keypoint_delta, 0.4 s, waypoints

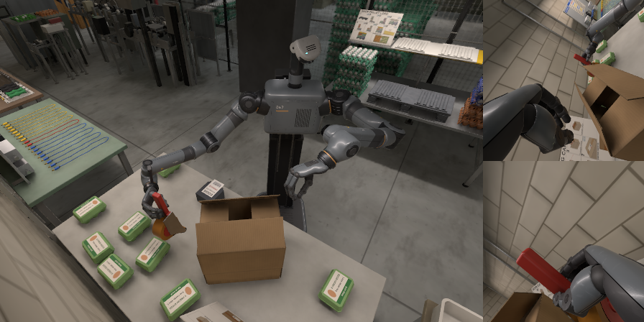R -355 836 622, 86 0 -52, -52 0 -86, 16, tips 17 30 123, 25 63 124, 6 63 124, -14 62 121. L 160 661 540, -22 88 -42, 97 25 1, 11, tips 17 -33 124, 25 -60 124, 6 -61 125, -14 -61 121. Base. Camera 1154, -2 68 73, 100 4 0

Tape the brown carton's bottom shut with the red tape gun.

R501498501493500487508500512t502525491i499484494m500492496r500496499 L502499501503502500495499500t500500500i500499501m500500500r500500500 B500500499
